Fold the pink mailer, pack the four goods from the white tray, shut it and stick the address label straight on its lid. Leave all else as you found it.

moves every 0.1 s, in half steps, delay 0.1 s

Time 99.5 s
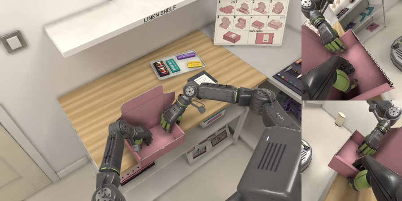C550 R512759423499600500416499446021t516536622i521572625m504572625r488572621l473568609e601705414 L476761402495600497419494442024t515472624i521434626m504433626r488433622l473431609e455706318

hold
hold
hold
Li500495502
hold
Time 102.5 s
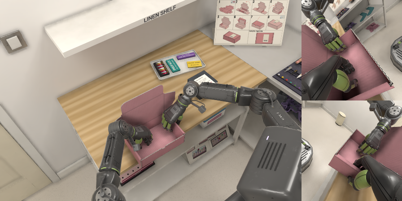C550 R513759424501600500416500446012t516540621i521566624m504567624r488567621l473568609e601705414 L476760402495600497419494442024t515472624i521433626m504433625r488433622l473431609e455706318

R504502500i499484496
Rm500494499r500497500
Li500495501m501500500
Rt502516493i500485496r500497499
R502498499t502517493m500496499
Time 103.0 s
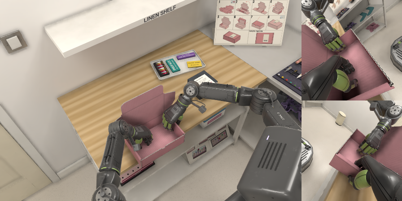C550 R513759424501600500415501447006t516542621i520563624m504564624r488564621l473568609e602705414 L476761402495600497419494442024t515472624i521433625m504433625r488433622l473431609e455706318

R502496499i500486495m500496499
R500494500t502517493i500485495m500495499
Li500495501
hold
Rt502518492i499484494m500494498r500498500
Lm499500500
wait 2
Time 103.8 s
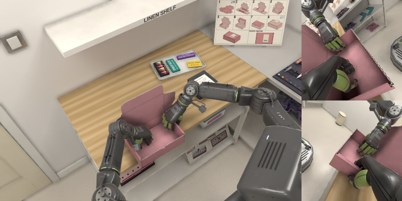C550 R513759424501600500415501447004t516543622i521562625m504563624r488563621l473568609e602705414 L476761402495600497419494442024t515472624i521434625m504434625r488433622l473431609e455706318

R501502497522502513500t502516493i500485495r500498499 Li499496501
R500508496544502526500t501512495i500487496m500495498
R503506492553500531500t501509497i500489497m500496499r500499500e571494501
R504506494553500531500t500507497i499491497m500497499 Li500496502
R504502494553498531500t500506498i499492498
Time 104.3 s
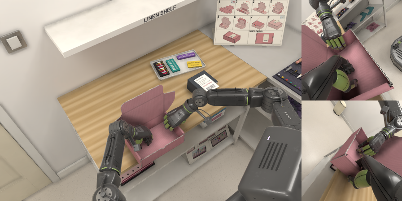C550 R513759424483594529415501448005t516542622i522561625m504562624r487563621l473568609e612704415 L476761402495600497419494442024t515472624i520434625m504434625r488433622l473431609e455706318

R504498494550498530500t500505498i499493498m501498499
R503492492551498532500i499494498e551554476
R503484492550498530500t500506498i499493498e547574467 Li501495501
R502490495534498521500
R501506497516500509500t499506498i500494498
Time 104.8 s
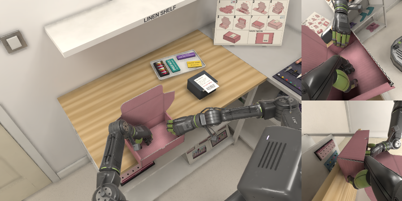C550 R513757424460565565415501447006t516540623i520561625m505562624r487562621l473568609e626714410 L476761402495600497419494442023t515472624i521434626m504434625r488433622l473431609e455706318

R501516497
R502522499
R502526499
R502528499i500496499m499500500
R503528501t501507498
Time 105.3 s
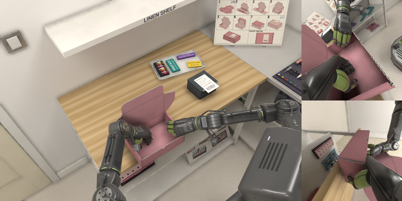C550 R513758423459562566415500448006t515539623i521560625m505561624r487562621l473568609e627717409 L476760402495600497419494442024t515472624i521434625m504434625r488433622l473431609e455706318

hold
R503526501
hold
hold
R503520501501498497500t502508497 L497478486505508492500
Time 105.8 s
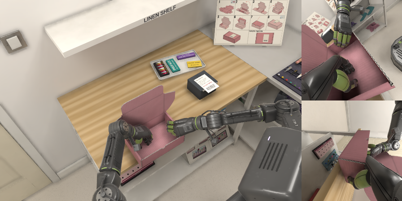C550 R513758423459563566415500448006t514539623i521560625m504561624r487562621l473568609e627717409 L476760402495600497419494442024t515472624i521434625m504434625r488433622l473431609e455706318

R501516504498498494500t502509497i500495498m500499500 L492438479512512481500
R500506506496500495500 L481410479511510483500i500501499
R500502504496500495500 L470412477i500504499e479462478
R501496504494500496500 L452438469501502497500e478466470
R501492502494500496500 L442478460
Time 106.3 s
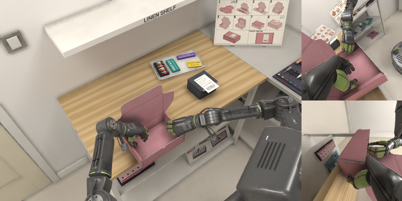C550 R513759424462568562415501447006t515540623i521560625m504561624r487562621l473568609e626714410 L472744397505600503415506447024t515472624i521432626m504434625r488433622l473431609e450702312

R502492499497500497500 L456528470500500500500
R500496496 L482562486t500496500i500506500m500505500r500506500l500505500
L495552493
L499520496i500506500r500506499l500505500
L499502496t500497500i500506499m501505500r500506499l500505500
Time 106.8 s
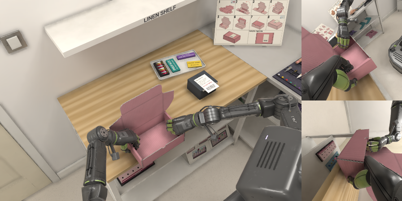C550 R513758424463571560415501447006t515540623i521560625m504561624r487562621l473568609e625712411 L464752392505600503415506447016t515469624i521438626m504438625r488438622l473435609e448705307

L498500494t500497500i500506499m500505500r500506500l500505500
Li499501499m500505500l500505500
Lt500497500i499500500m500499500r500498500l500505500
Rt501506498i499493498m501497499r500499500 Lt500497501l500505500
Lt500496500r500498499l500505500
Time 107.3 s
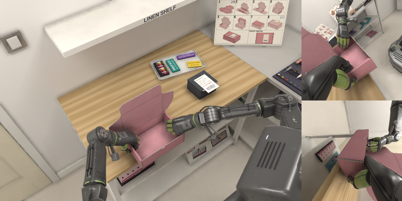C550 R513758423463571560415501447006t515541623i521561625m504562624r487563621l473568609e625712411 L464752392505600504415506448010t516466624i521440625m504441626r488442622l473443609e448705307

Lt499496500l500500499
Lt499494500l500500499
R503498501r500498500 L499498498t500497499i500503499m500501499l501501499
R503490501 L499488498t501493497i500506498m500503499l500501500
R503480501 L500480500t501489495i500509497m500505498r500501500
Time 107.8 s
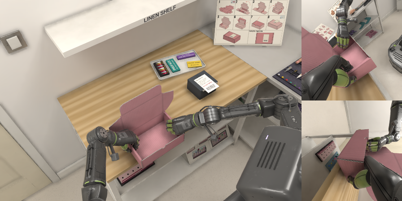C550 R513758424463571560415501447006t515540623i521561625m504562624r487562622l473568609e625712411 L463752392505600503415506448007t515462625i521440626m504440625r488440621l472442609e448705307

R505472509500500500500 L503472503500496500500l500502500
R506470517500496500500 L511470507500494500500
R509474524500494500500 L515472511500494500500r500501499l501503499
R513480527500494500500 L516478513502494499500l501503499
R509490518 L512488508r500501500
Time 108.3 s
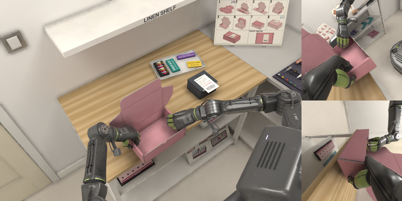C550 R514752427461571559417501444006t515540623i521561625m504562624r487562622l473568609e626707412 L466746394505600503417506445005t515461624i521441625m504441625r488441621l472443609e448703307

R505496507
Rr501497499 L499496498501498502500
hold
hold
Rr500498499
B502495505
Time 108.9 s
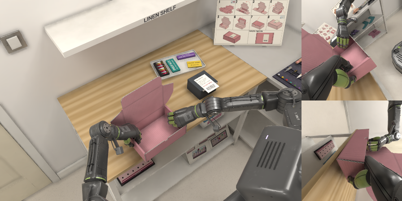C550 R514751429460571558418501443006t515540623i521561625m505562624r488562622l473568609e627705413 L467745395505600504418506444005t515461624i521441625m504441625r488441622l472443609e448702308

B505486513
B509475522
B513466530
B517458538
B521451544
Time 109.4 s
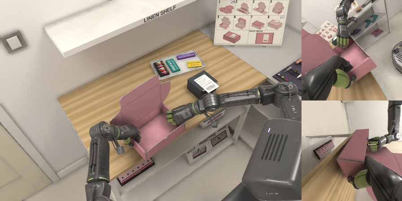C550 R512751433457571556421501438006t515540623i521561625m504562624r488562621l473568609e626705424 L467745396505600504421506439005t515461624i521441625m504441625r488441622l472443609e454702309

B523445550
B525441554
Lt502490497r500502499l500502499 B526439556
B527438557
B526438556
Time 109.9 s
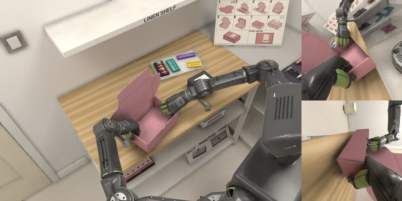C550 R503751449447571547434501425006t515540623i521561625m504562624r488562621l473568609e616705460 L466745404504600505434506425005t516461624i521441625m504441625r488441621l472443609e469702315

B525440554
B523445550
B521451546
B518458539
B514465532
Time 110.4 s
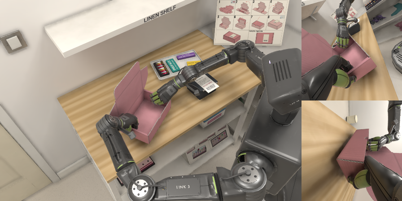C550 R492751463439571535450500413006t515540623i521561625m504562624r488562621l473568609e600705495 L464745411503600505450506414005t516461624i521441625m504441625r488441621l472443609e484702324

B510474523
B506484514
hold
hold
R500498496 L500500496500500500500 B500500500
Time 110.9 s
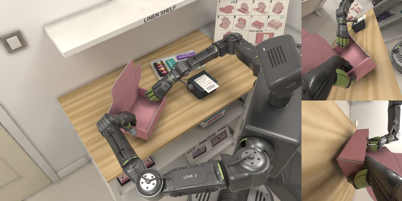C550 R486751467437571531457500410006t514540623i521561625m504562624r488562621l473568609e592705508 L462745414502600505456506410005t516461624i521441625m504441625r488442621l472443609e489702328

R502512499 L502512499
R503526503 L501524504
R503530503 L503526501
R502522499 L501520497
R503514497 L501514497
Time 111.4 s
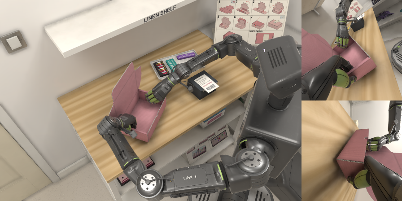C550 R486755467437571531457501410006t514540623i521560625m505562624r488562621l473568609e592707508 L462750414502600505456506410005t516461624i521441625m504441625r488442621l472443609e490704329

R502508499 L501510497
R502504499
R502500499
hold
hold
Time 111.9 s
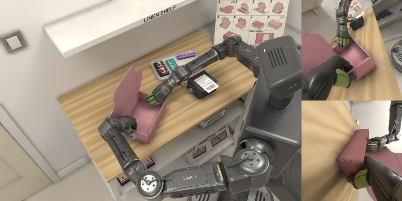C550 R486758467437571531457501410006t514540623i521560625m505561624r488562621l473568609e592708507 L462752414502600505456506410005t516461624i521441625m504441625r488442621l472443609e490706330

Rt501505498i500496499r500499500 Lt500492497i499506498m500502499r500501500l500501500
R501498497t500502500i500499500m500499500 L502498499t500497499i500502499m500501500l500501500
Rt500499500i500501500m500501500r500501500l500501500 Lt500501500i500499500m500499500r500499500l500499500
R502494499499500498500t500497500i500503500m500503500r500503500l500504500 L502492499t500503500i500497500m500497500r500496500l500498500
R499468503490500485500t500495500i500505500m500506500r500504500l500506500 L503466497502496499500t500505500i500495500m500494500
R495442504482498470500t500490500i500507500m500507500r500506500l500503500e473458502 L504434494502494499500t500511500i500490500m500491500r500492500l500488500
R494430502477496462500t500490501m500504501r500503500l500499500e462462495 L505420490502484495500t500509500i500493500m500494500r500494500l499490500
R496438500471496451500t501493501i500501500m500500501e447472486 L496420478504454483500t500507500i500496500m500496500r500494500l500492500
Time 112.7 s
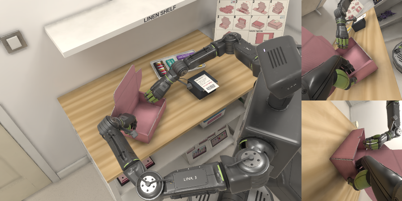C550 R486752467445579526457500410017t514534623i521566625m504567624r488566621l473573609e589703508 L462746413502600506459506409017t515468624i521435625m504435625r487437621l472439609e490703328

R494444500467496442500t501496501e428474474 L488424468508422471500l500496500
R492458497463494437500i500499500e412478461 L486426464509410467500l501498500
R494468496463504441500t500492500i500507500m500507500r500507500l500506500 L490432468509410467500e519466420
R507480495474538465500t500483500i500517500m500517500r500515500l500516501 L493440475508420471500e518462435
R519488499492572486500m500514500r500515500e547476529 L497448480507432474500
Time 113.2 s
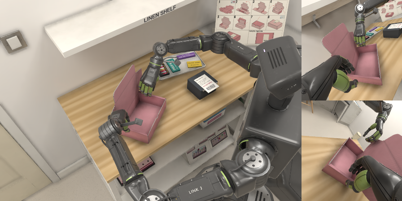C550 R486741466492600497458494409028t515525625i521568625m504568625r488569622l473571609e572696501 L461726406518596520524515404028t515474624i521431625m504431625r487431621l473430609e493695308

R528492506500582496500m500510500r500511500l500509500e571464539 L500452483507442478500
R527490509500578500500e561462530 L499458485506450481500
R527496509497576499500e546468521 L497466486504454481500
R526496512497574499500e539482517 L496468489503460484500
R530498516499574498500e532514511 L496470491503462486500e500492496
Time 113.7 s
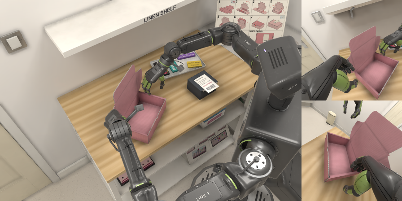C550 R492739468496600497410495457059t515510625i521584625m504584626r488585622l473586610e585688508 L460714402522591536572510431028t515474624i521431625m504431625r487431621l473430609e496687299

R534496521499576498500e524534508 L498472490504466488500e502486493
R539494530499580498500 L499472492503470490500
R544498537501578497500 L502478493503474490500
R545498541501574497500 L502484495502482493500
R547498544500570496500 L494490500500490496500
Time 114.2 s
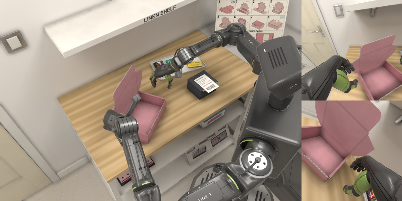C550 R501738475496600499403496526060t515510624i521584625m504584626r488585622l473586610e593692510 L459708400519587546590503456028t515474624i521431625m504431625r487431621l473430609e497684297

R553500555500566496500 L475494514
R561504571500564496500 L453498529
R571510591499564496500e546498508 L431500543
R580514604499564496500e559496510 L428500547
R586518615500562496500e567496509 L458500529
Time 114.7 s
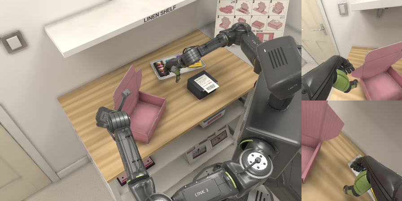C550 R516739492497600500436499577060t515510624i521584625m504584626r488585622l473586610e600692512 L449706405519586547592501460028t515474624i521431625m504431625r487431621l473430609e493683305

R585520617501558497500e566500505
R582520614501552497500e563500502
R575526606501544497500e553502499 L502496495
R558530591501532497500
R545534573501520497500
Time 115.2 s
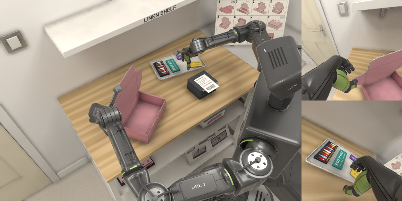C550 R537746523499600500482500598060t515510624i521584625m504584626r488585622l473586610e618692513 L443706409519586547592501460028t515474624i521431625m504431625r487431621l473430609e492683310

R531542553
R519544533
R509526514
R503506503
hold
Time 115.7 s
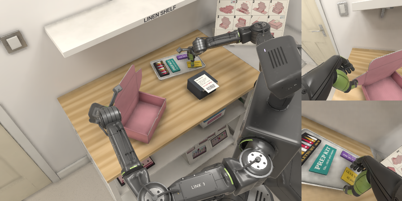C550 R544756536500600500491500600060t515510624i521584625m504584626r488585622l473586610e623694513 L443707409519586547592501460028t515474624i521431625m504431625r487431621l473430609e492683310

hold
hold
hold
R500496496 L502496495
hold
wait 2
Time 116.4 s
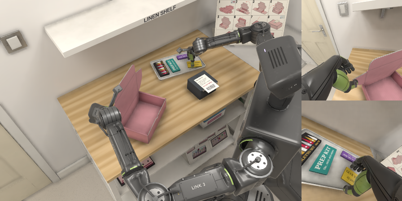C550 R544756536500600500491500600060t515510624i521584625m504584626r488585622l473586610e623694513 L443706409519586547592501460028t515474624i521431625m504431625r487431621l473430609e492683310

R508502505500506500500
R516506513500508500500
R514508510500506500500
R508508503
R502512499
R501516497
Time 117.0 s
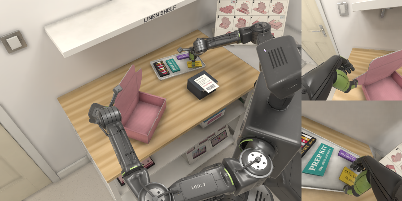C550 R546758538500600500495500600060t515510624i521584625m504584626r488585622l473586610e623694513 L443706409519586547592501460028t515474624i521431625m504431625r487431621l473430609e492683310

R501510497
hold
Rt500499500
hold
Rt500498500
R501500497
hold
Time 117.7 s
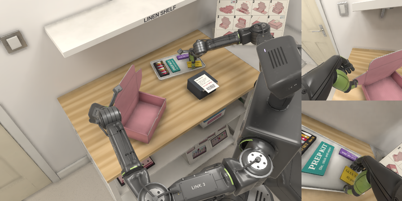C550 R546761538500600500495500600059t515510624i521584625m504584626r488585622l473586610e623695512 L443706409519586547592501460028t515474624i521431625m504431625r487431621l473430609e492683310

R501502497t499498500
Rt499504500i500495500m500495500r500495500l500496500
hold
Ri500495500m500495500r500495500
Rt500504500i500495500m500495500r500495500l500497500
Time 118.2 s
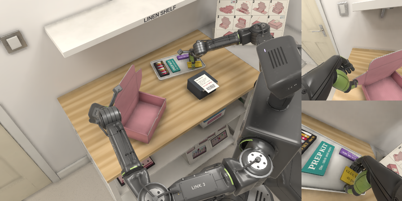C550 R546761538500600500495500600052t515513625i521580625m504580626r488581622l473582610e623695512 L443706409519586547592501460028t515474624i521431625m504431625r487431621l473430609e492683310

Rt500504500i500495500m500495500r500495500l500497500
Rt500499500i500495500m500494500r500495500l500497500
Rt501504499i500499500m500499499r500495500l500494500
R499500498t501513498i500496499m500498499
R499502498t502523496i500493499m500497499
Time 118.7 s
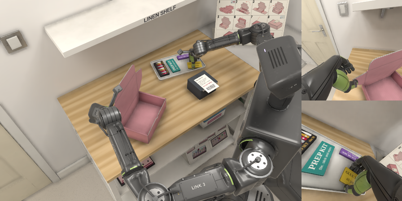C550 R546761538500600500495500600048t515513624i521576625m504576625r488574622l473577610e623695512 L443706409519586547592501460028t515474624i521431625m504431625r487431621l473430609e492683310

R502502499t501523496i500491499m500495499r500497499
R502502499t501523496i500489499m500493499r500496499l500498500
Rt500522496i500488498
hold
R502504499500500500500
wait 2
R501458497
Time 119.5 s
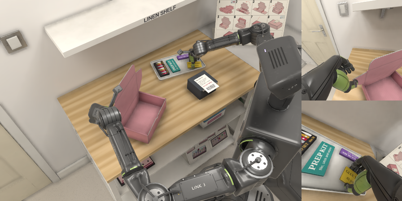C550 R546761538500600500495500600044t516516624i521576625m504575626r487574621l473573610e623695513 L443706409519586547592501460028t515474624i521431625m504431625r487431621l473430609e492683310

R496424491500498500500
R482422470500492500500
R469446447500484500500
R449458421500476500500
R434466401500470500500
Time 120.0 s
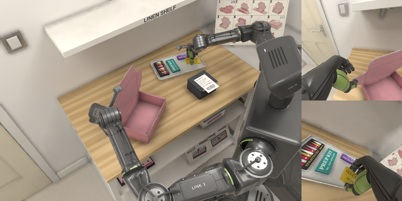C550 R541747530500600501487499599044t515517624i521576625m504576626r487572621l473573610e622693513 L443706409519586547592501460028t515474624i521431625m504431625r487431621l473430609e492683310

R421470382500466500500t499522496m500492498e426498502
R415476372498462501500e411500497
R410480365498460501500e400504491
R410486365497458499500e390504482
R413488373500460500500e392504475
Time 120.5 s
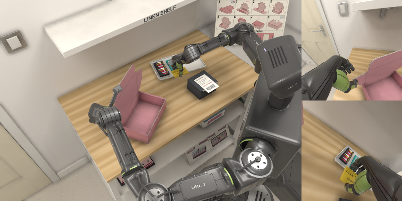C550 R519740497500600500454500589044t514517624i521576625m504576626r487572621l473573610e602693512 L443706409519586547592501460028t515474624i521431625m504431625r487431621l473430609e492683310

R418492381500462500500e401506469
R418496386498460501500e404500462
R414498387498458501500
R412498386499454503500
R411498389499454503500
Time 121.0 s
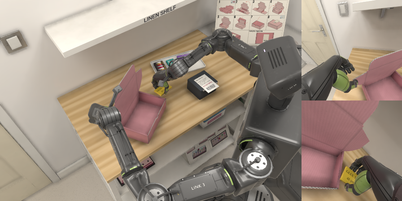C550 R496739465501600500424500565044t514517624i521576625m504576626r487572621l473573610e575694503 L443706409519586547592501460028t515474624i521431625m504431625r487431621l473430609e492683310

R417498395498458501500e424502441
R430500407498466501500e436500443
R449512423499478503500e448504449
R467534442499490503500t501522495
R481574460499496503500
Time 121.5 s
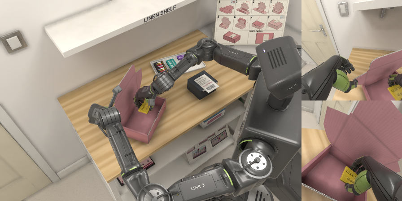C550 R478742440501600500408501539044t514517624i521576625m504576626r487572621l473573610e555694487 L443706408519586547592501460028t515474624i521431625m504431625r487431621l473430609e492683310

R490606474
R498592488501500502500
R501554497
R503520501
R505508502
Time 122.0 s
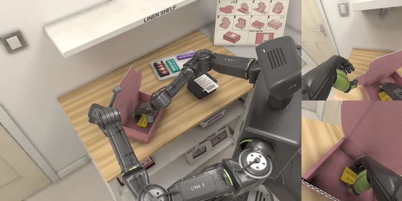C550 R475761435500600500408500538044t514517624i521575625m504576626r487572621l473573610e552706481 L443706408519586547592501460028t515474624i521431625m504431625r487431621l473430609e492683310

R505506502
hold
R501498502500500500500t501521496m500492497r501499501
hold
hold
Rr500498500
